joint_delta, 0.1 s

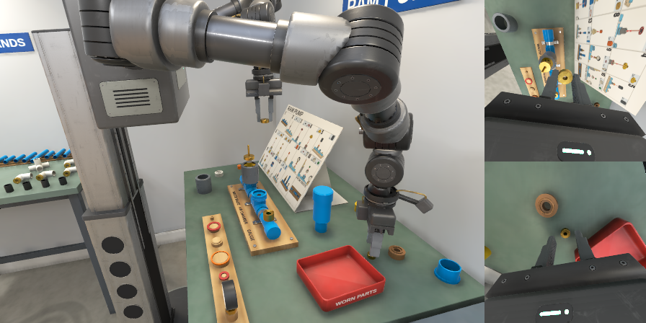R joints 83 24 -127 74 -49 4 -14, 562 -281 37, 0 0 -100, -38 -92 0, 37. L joints 110 9 -107 129 -67 7 109, 372 81 286, 0 0 -100, 99 -17 0, 27. Torso joints 851. Base. Camera 216 -767 491, 8 92 -38, 99 -11 -6

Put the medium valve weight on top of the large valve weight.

L476429510539502458587497 B500500500
